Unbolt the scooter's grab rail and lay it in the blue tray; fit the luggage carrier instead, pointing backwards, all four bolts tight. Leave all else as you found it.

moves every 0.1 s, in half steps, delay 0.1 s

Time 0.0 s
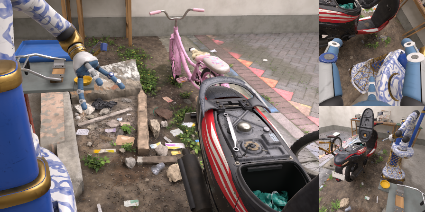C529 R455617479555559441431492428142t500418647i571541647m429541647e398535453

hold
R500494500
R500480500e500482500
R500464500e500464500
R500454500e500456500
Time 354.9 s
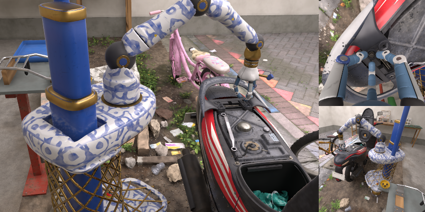C529 R600662565500600500417500445024t500480647i517510646m483510647e535557544

R500508500e499504511
R500508500e498504510
R500508500e498504510
R500498500e500498497
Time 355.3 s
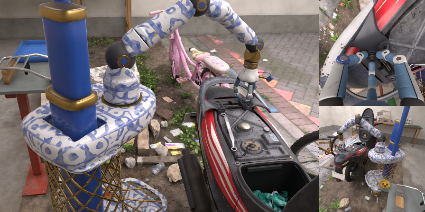C529 R600663565500600500417500445024t500481646i517510646m483510647e534558546

R499498498
hold
hold
hold
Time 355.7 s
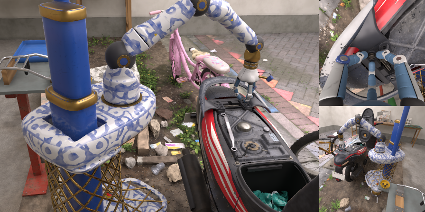C529 R600663565500600500417500445024t500480647i517510646m483510647e535558545

hold
R500502500t500504500i497498500m503498500
R500504500t500505500i496498500m504497500e497502508
Rt500505500i496498500m504497500
Rt500505500i496497500m504497500
Rt500504500i496497500m504498500
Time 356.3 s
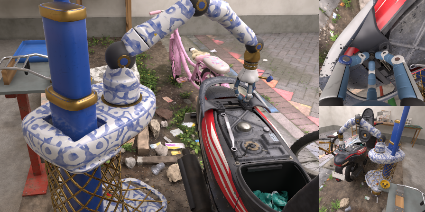C529 R600664565500600500417500445015t500485647i514508647m487507647e534558546

Rt500501499i499499499m501500499
R500500500500492500500t500504497i496498497m505498497
R500500500500450500500t500507496i492496495m509495495
R500500500500406500500t500509496i490494495m510494494
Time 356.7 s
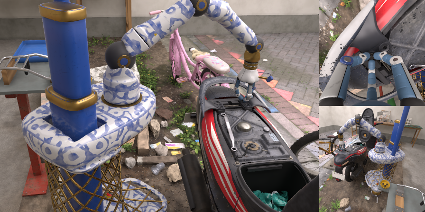C529 R600664565500600500421500439010t500487646i511507645m489506646e535558545

R499498498502386499500i491494495m510494494
R500498500503380500500t500509495i491493494m511495493
R500500500501382502500t500508496i492494495m509496495e513506463
R500504500500380500500t500502499i497498498m504498498
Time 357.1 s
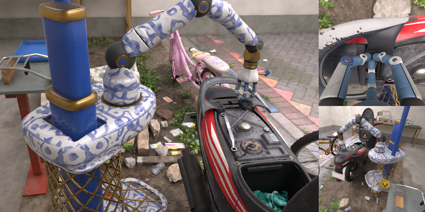C529 R600663564500600500504500400000t500493643i508504644m493504643e537558538

R500504500500380500500t500501500i496498498m505498498
R498504501501380502500t500502499i495497497m506497497
R498504501501380502500t500503499i494496496m507496496e512512465
R498504501501382502500t500503498i492496495m508496495
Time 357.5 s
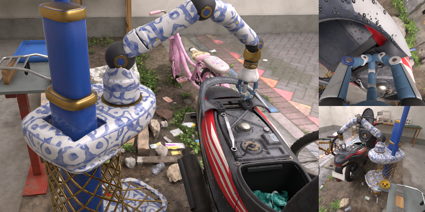C529 R600663564500600500574500433000t500493643i508504644m493504644e539560532

R498504501501380502500
R498504501501380502500
R497504500501380502500e511518467
R497504500501382502500
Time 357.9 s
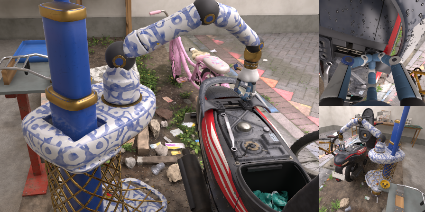C529 R600663565500600500596500527000t500493643i508504643m493504643e541563525

R497504500501382502500t500503499
R497504500500382500500
R497502500500382500500e509520471
R499504498501382502500
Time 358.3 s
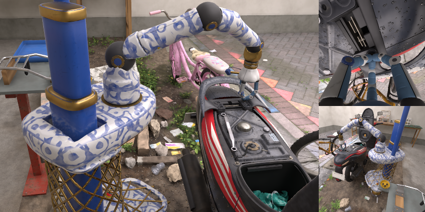C529 R600663565501600500549500587000t500493643i507505643m493504643e542566520

R499504498501382502500
R499504498500380500500
R499504498500382500500e507522478
R499504498501380502500
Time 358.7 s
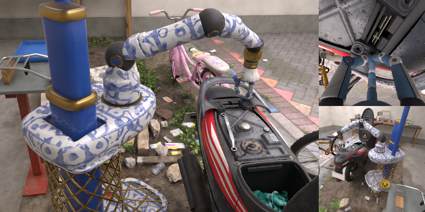C529 R600663565501600500462500593000t500493643i507505643m493504643e544570515

R499504498501382502500
R499504498500382500500e507524481
R499504498500380500500
R499504498500388500500
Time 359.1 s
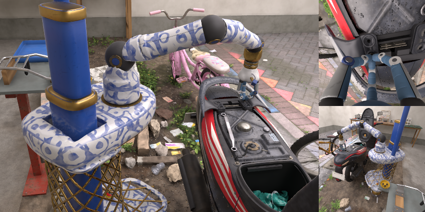C529 R600663565500600500402500518000t500493643i507505643m493504643e545575511

R499504498500430500500
R499504498500476500500
hold
hold
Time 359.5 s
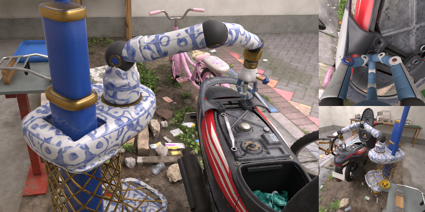C529 R600663565501600500401501486000t500493643i507505643m493504643e546576510

R500500500500500500500
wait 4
Rt500501499i496497497m505497497
Rt500495502i502501501m498501501
Rt500489503i508504503m492504503
Rt500489503i509505503m491505503
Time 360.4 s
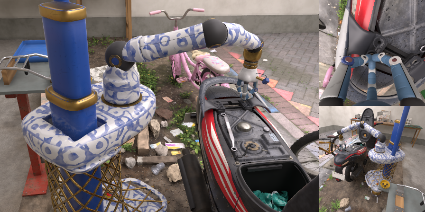C529 R600663565501600500401501486002t500491644i508505644m492505644e546576510

Rt500492502
R500500500500504500500t500497501
R500496500500542500500
R500492500498588501500
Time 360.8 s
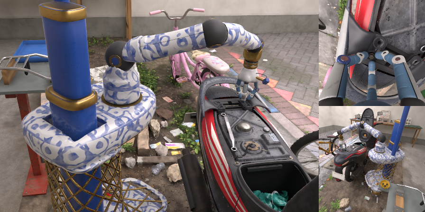C529 R600663565501600500400501492021t500481647i516509646m484509646e545575510

R500492500498612501500e495480515
R500492500500620500500e493478514
R500496500500618500500e492478515
R500498500500618500500
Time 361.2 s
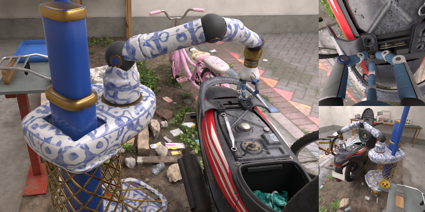C529 R600662565500600500427500568022t500481647i516509646m484509646e544570514

R500500500500620500500
R498498501498620501500
R500498500498620501500e494484521
R500500500500618500500
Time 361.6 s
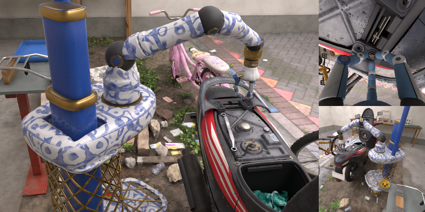C529 R600661565500600500507500600022t500481647i516509646m484509647e542566519

R499500498500620500500
R500500500500620500500
R500500500500620500500e493486525
R500500500500618500500
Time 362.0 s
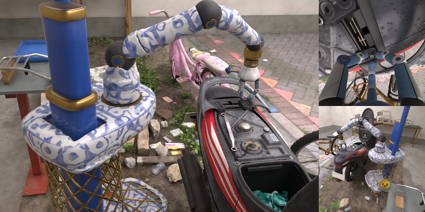C529 R600662565500600500582500557022t500481647i516509646m484509647e541562524

R500500500498620501500
R498500501498618501500e491490526
R500500500500620500500
R500498500499618498500
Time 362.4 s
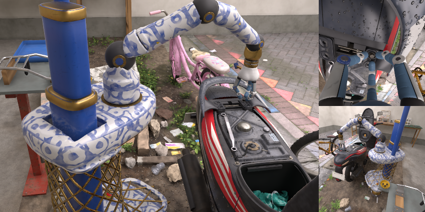C529 R600662565500600500596500471022t500481647i516509646m484509647e539559530

R500500500497618500500
R500500500498618501500e492494528
R500500500500620500500
R499500498499618498500
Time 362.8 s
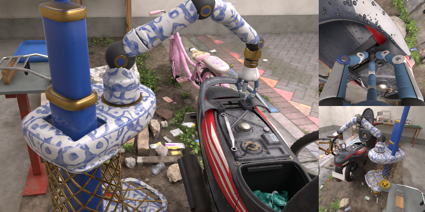C529 R600662564500600500537500407022t500481647i516509646m484509647e537558537

R498500501499620498500
R500502500500620500500e492498528
R500506500498618501500
R500508500498614501500
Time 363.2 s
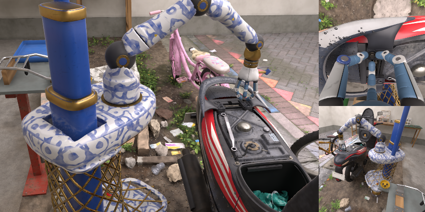C529 R600662564500600500450500413022t500481647i516509646m484509647e535557544

R498508501499578498500
R499508498499530498500t500502500i499499500m501499500
Rt500505500i496498500m504498500
Rt500505500
